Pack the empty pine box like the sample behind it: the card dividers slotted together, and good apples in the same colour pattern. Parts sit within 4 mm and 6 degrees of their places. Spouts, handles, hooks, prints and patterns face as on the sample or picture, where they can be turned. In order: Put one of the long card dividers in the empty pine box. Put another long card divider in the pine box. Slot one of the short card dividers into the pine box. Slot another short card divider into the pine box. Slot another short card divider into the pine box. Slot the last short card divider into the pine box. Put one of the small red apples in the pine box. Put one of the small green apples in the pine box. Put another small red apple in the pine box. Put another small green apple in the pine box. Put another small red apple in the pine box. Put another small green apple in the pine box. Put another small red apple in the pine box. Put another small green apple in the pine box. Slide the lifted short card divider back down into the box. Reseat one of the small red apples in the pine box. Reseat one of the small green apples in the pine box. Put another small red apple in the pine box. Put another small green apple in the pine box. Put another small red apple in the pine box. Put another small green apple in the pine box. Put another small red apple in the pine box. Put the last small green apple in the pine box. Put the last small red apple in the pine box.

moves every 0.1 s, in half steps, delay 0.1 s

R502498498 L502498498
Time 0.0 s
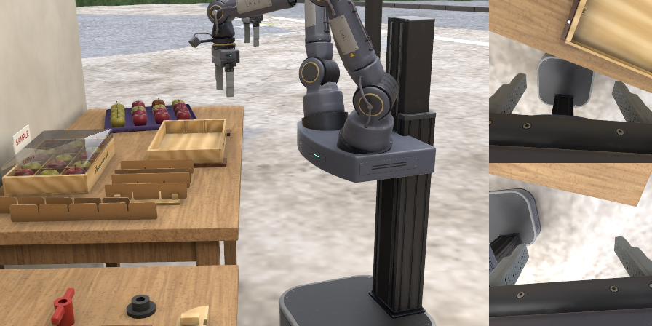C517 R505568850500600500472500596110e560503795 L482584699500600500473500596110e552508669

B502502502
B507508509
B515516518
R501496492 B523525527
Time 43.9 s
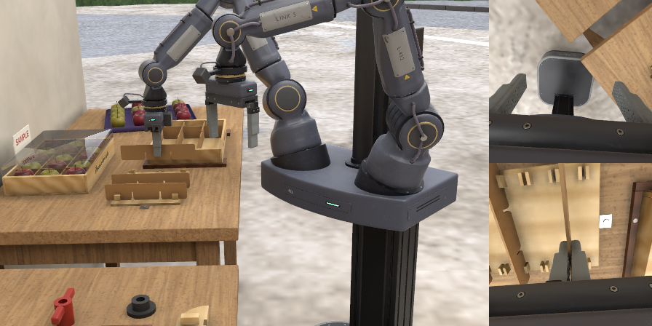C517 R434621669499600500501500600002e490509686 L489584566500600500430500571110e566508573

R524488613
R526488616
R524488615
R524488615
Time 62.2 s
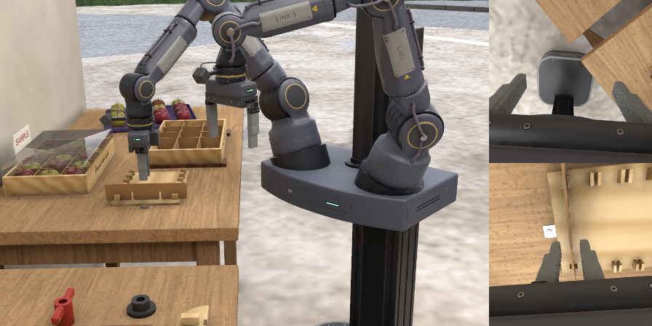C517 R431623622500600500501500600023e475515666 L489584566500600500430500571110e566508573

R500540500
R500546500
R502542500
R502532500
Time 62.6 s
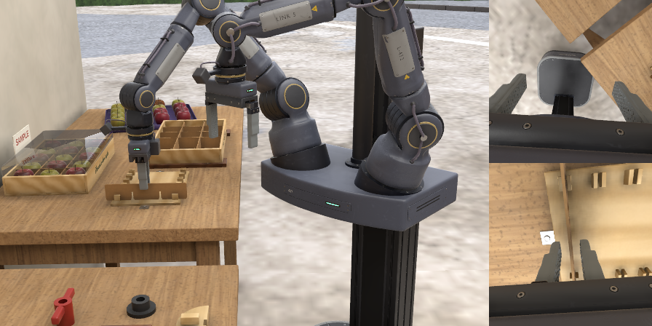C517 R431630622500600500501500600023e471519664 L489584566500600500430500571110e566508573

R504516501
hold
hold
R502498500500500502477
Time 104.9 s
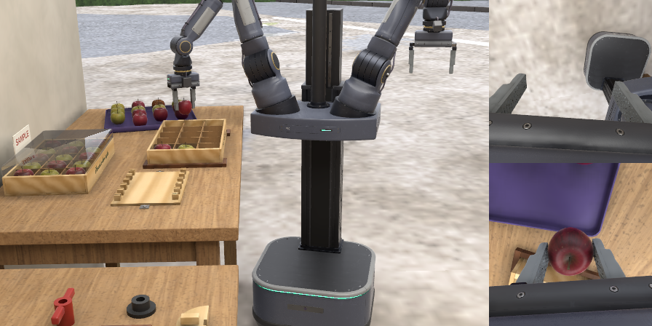C517 R441620809500600500590500544054e487505835 L645580734500600500404500527110e651513811

R529488383500490500500
R531490383500488500500
R531490385498488500500
R531492385498490500500
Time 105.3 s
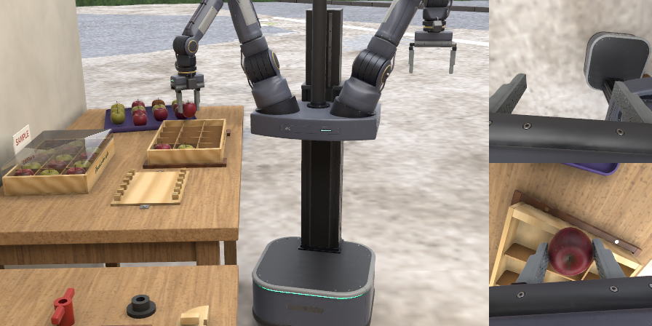C517 R446618788499600501587500550054e485505828 L645580734500600500404500527110e651513811

R529492383498490500500
R529490383498488500500
R531490385498488500500
R531490383498488500500e512510413
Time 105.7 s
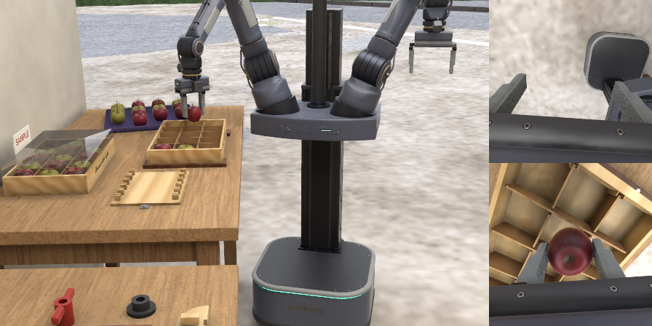C517 R453616761500600500582500557054e484505813 L645580734500600500404500527110e651513811

R529490385500490500500
R529490385500490500500
R528490389500490500500
R530490389498488500500
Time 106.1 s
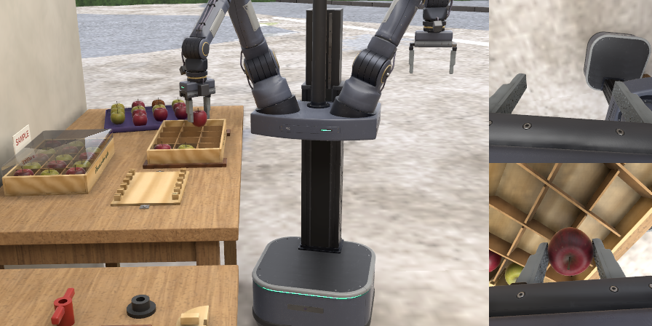C517 R459615738500600501578500563054e487508795 L645580733500600500404500527110e651512811

R528492389498488500500
R528498393498490500500
R524510401498492500500
R521528422
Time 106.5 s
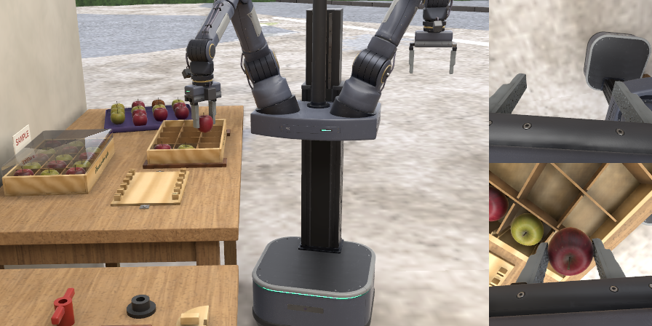C517 R465614715500600500573500569054e490514779 L645580733500600500404500527110e651512811

R513546447
R506550475
R501544492
R500524502
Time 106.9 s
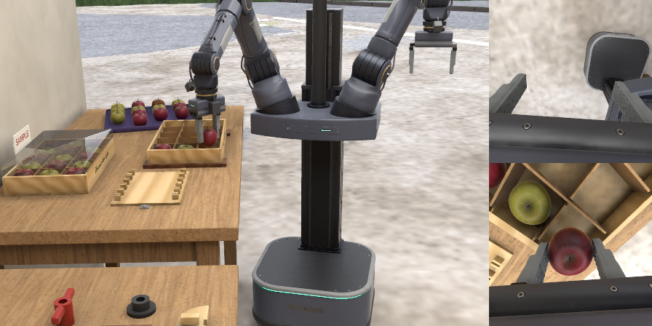C517 R468622705500600500572500570054e491522768 L645580733500600500404500527110e651512811

R499508504
hold
hold
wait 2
R499498504
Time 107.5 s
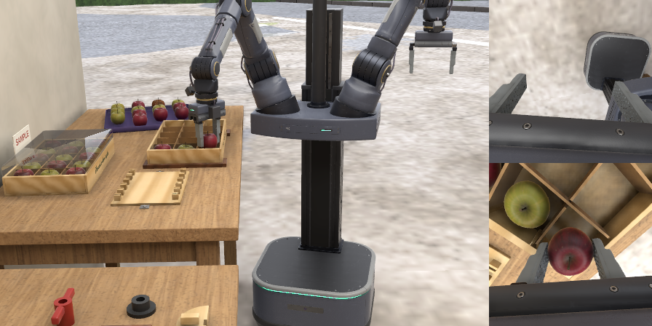C517 R468625705500600500572500570054e491523766 L645580734500600500404500527110e651512811

hold
R497496504
hold
hold
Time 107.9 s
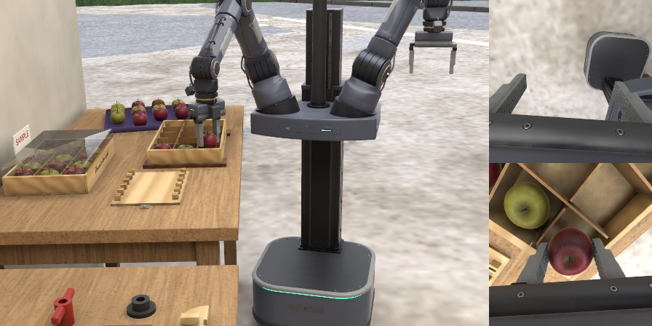C517 R467625705500600500572500570054e491523766 L645580733500600500404500527110e651512811

hold
R502502502
R502506502
R501510504
R501510504
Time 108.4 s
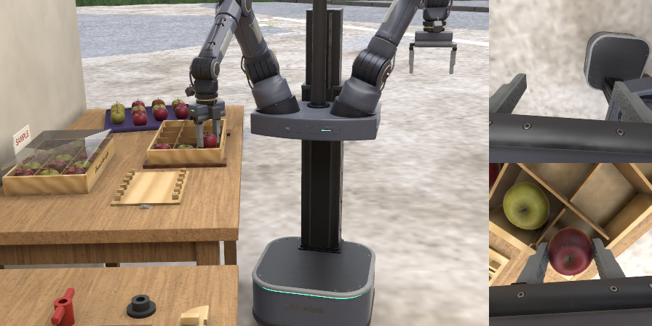C517 R467626705500600500572500570054e491523766 L645580734500600500404500527110e651512811

R501510504
R500510502
R500512502
R500510502
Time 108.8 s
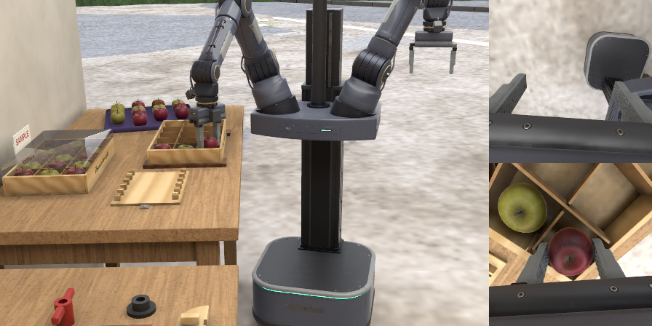C517 R468629706500600500572500570054e491524765 L645580734500600500404500527110e651512811

R499510504
R499510504
R500510502
R500510500
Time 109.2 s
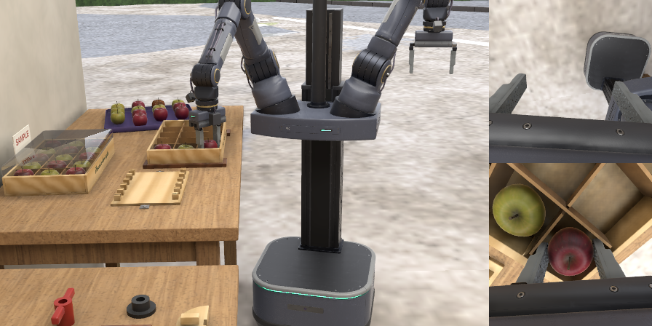C517 R468631706500600500572500570054e490525764 L645580734500600500404500527110e651512811

R500510502
R500510502500500500510
R500506502500500500503
hold
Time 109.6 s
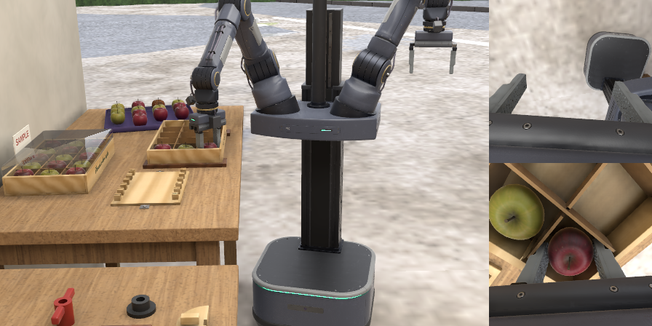C517 R468633706500600500572500570054e490526763 L645580734500600500404500527110e651512811

hold
R500502502
hold
hold
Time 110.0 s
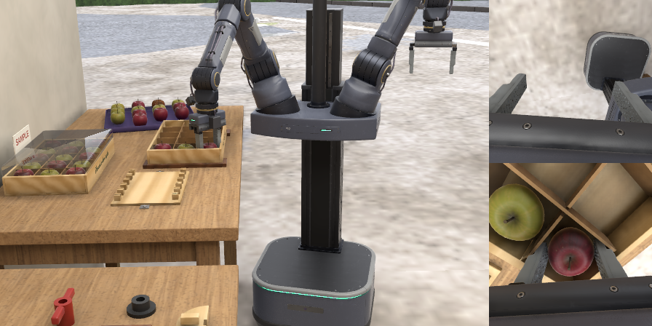C517 R468633706500600500572500570057e490526763 L645580733500600500404500527110e651512811

hold
hold
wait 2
R500498502
R500478502
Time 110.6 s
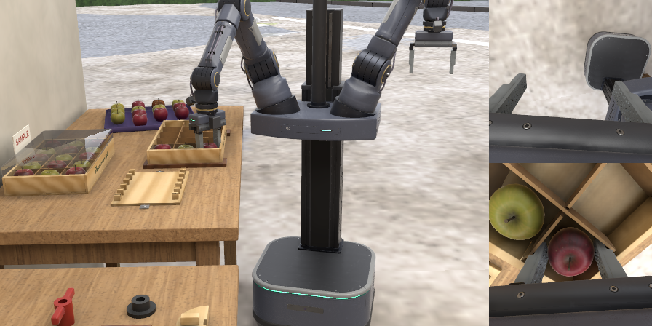C517 R468633706500600500572500570057e490526763 L645580734500600500404500527110e651512811

R498454502
R492434511
R482430525500498500500
R461442552500490500500
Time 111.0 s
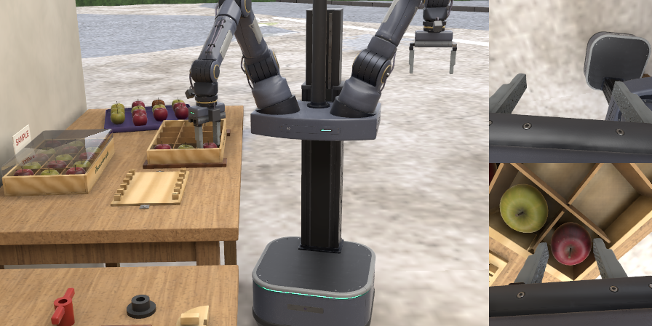C517 R467628706500600500572500570057e491523767 L645580733500600500404500527110e651512811

R443462576500482500511
R433482590500474500500
R430490594500468500500
R430496594502464500500
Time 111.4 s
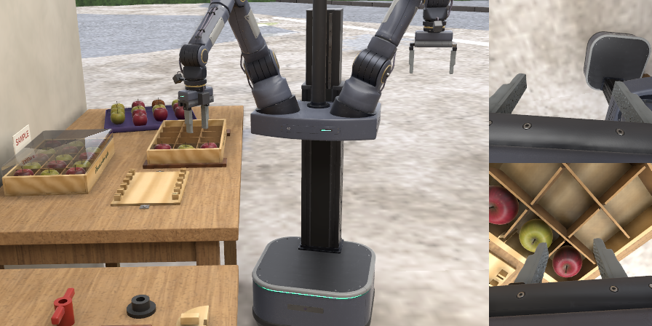C517 R459617717500600499566501576057e486516779 L645580734500600500404500527110e651512811

R430496596502462500500
R430496596500462500500
R430496594500462500500
R430498594500462500500
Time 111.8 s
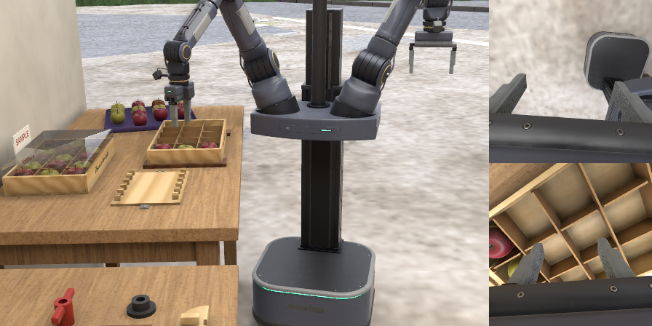C517 R442616739500600500541500591068e479512792 L645580734500600500404500527110e651512811

R430498594502462500500
R430496594502462500500
R430496596500462500500
R430496596500462500500
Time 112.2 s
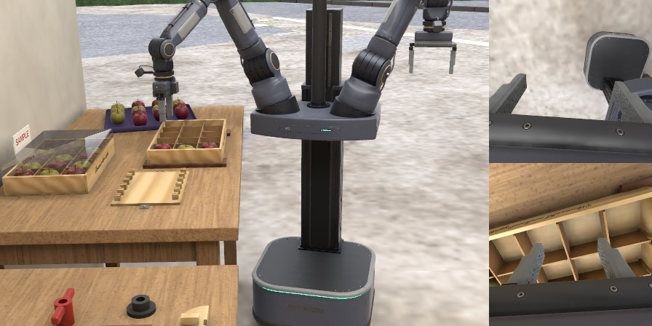C517 R428616757500600500516500599068e474512801 L645580734500600500404500527110e651512811

R430496594500462502500
R430496592500462502500
R430498592500462500500
R432498594502462500500
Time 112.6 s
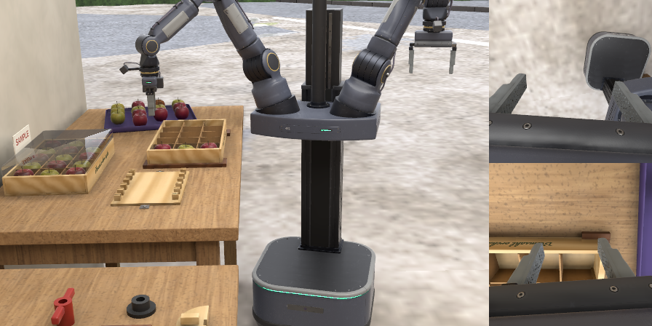C517 R413616776500600499489501599068e470512808 L645580734500600500404500527110e651512811

R432498594502462500500
R432496592500462500500
R430496592500462500500
R430496594500462502500
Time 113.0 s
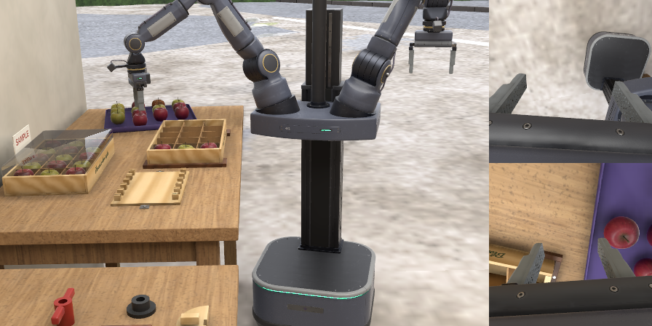C517 R399615795500600500463500593068e464516811 L645580734500600500404500527110e651512811

R430498594500462502500
R432498592500464500500
R435500591502466500500
R440508583502474502500
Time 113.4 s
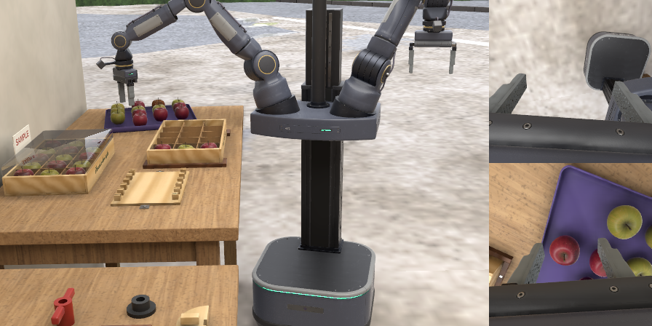C517 R387615812500600499443501582068e455522815 L644580734500600500404500527110e651512811

R448514571500484502500
R463522551500492500500
R477526531
R492516511
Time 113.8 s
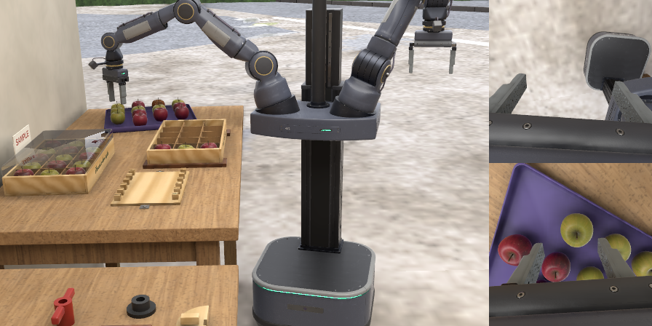C517 R375617828500600500431500572068e446532820 L644580734500600500404500527110e651512811

R499504504
hold
hold
hold
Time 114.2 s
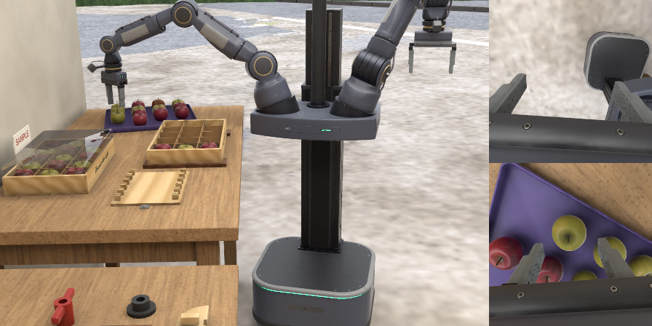C517 R373620830500600500430500572068e445534820 L644580734500600500404500527110e651512811

hold
hold
R504498499
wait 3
R500516500
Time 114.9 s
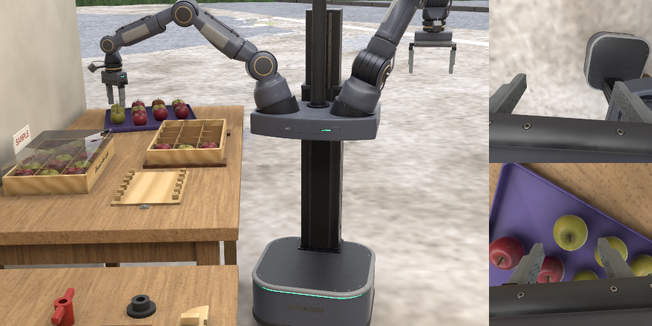C517 R373620830500600500430500572068e445533820 L644580734500600500404500527110e651512811

R500534498
R500552498
R500552500500500502500
R502546502
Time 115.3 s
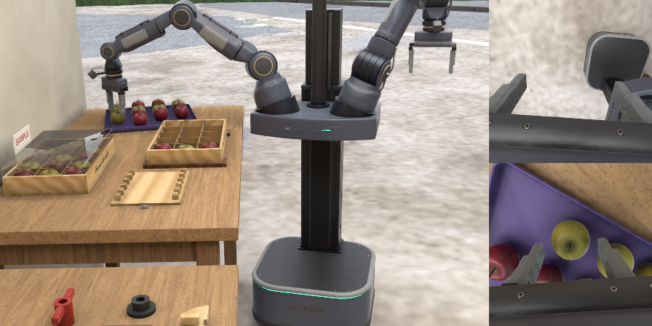C517 R373626830500600500430500572068e443536820 L644580734500600500404500527110e651512811

R502534500
R502516500
hold
hold
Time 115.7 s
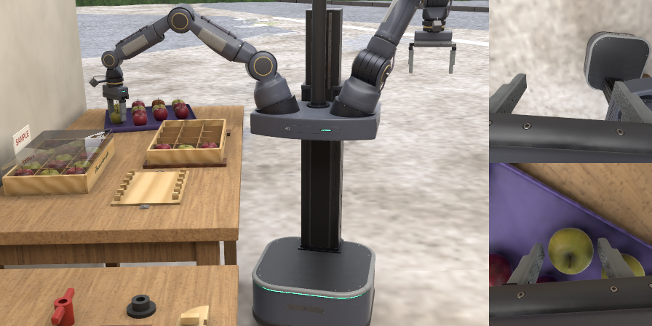C517 R373634830500600500430500572068e442539820 L644580734500600500404500527110e651512811

R502498500500500500480
hold
hold
hold
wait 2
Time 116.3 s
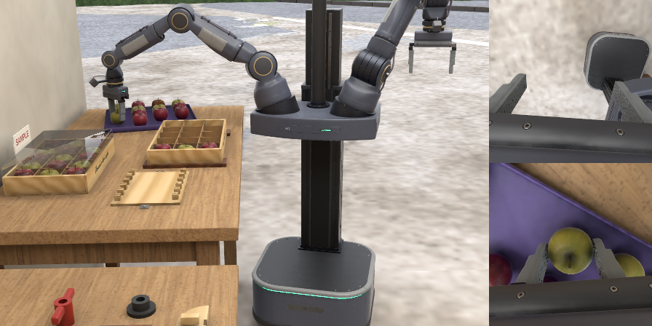C517 R373634830500600500430500572054e442539820 L644580734500600500404500527110e651512811

hold
R500498500500500500494
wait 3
R502474500
R505450497
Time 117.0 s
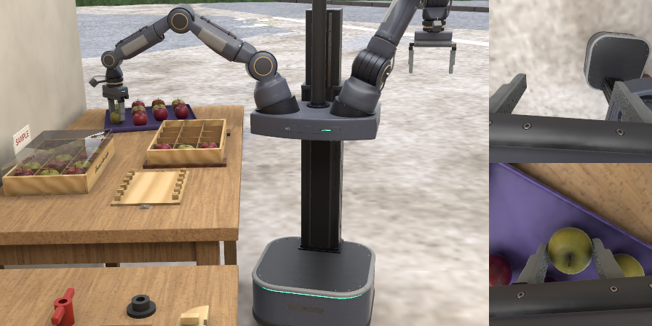C517 R373634830500600500430500572053e441539820 L644580734500600500404500527110e651512811

R516434474
R533438449
R547452421
R556468406
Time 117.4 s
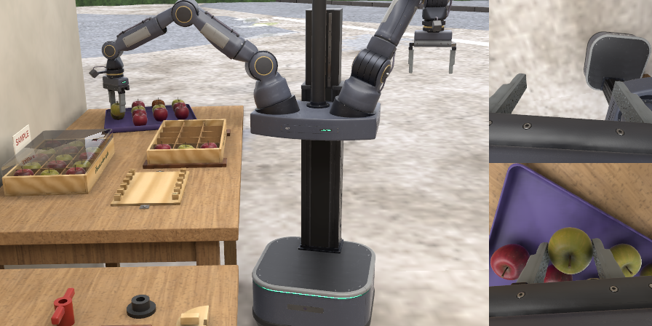C517 R375623825499600500430500572053e447532818 L644580734500600500404500527110e651512811

R560482394
R559486396
R559490396
R559490396
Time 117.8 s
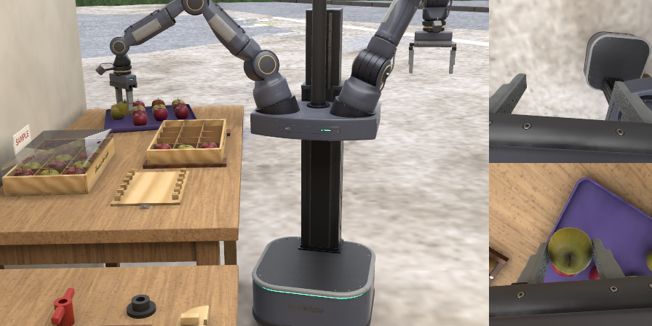C517 R387619804499600500430499572053e455523812 L644580734500600500404500527110e651512811

R559490398
R559490396
R559490398
R559490396
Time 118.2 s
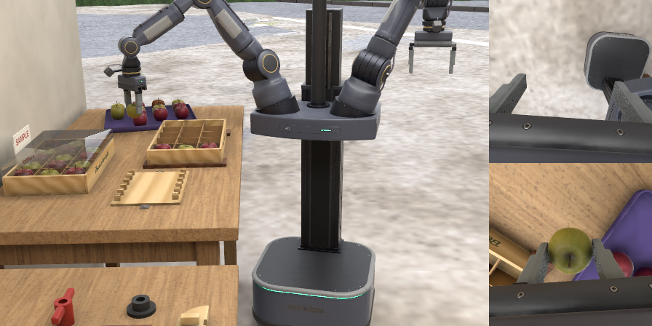C517 R399617783500600500430499572053e462518807 L644580734500600500404500527110e651512811

R559490398
R559490398
R559490396
R559490396
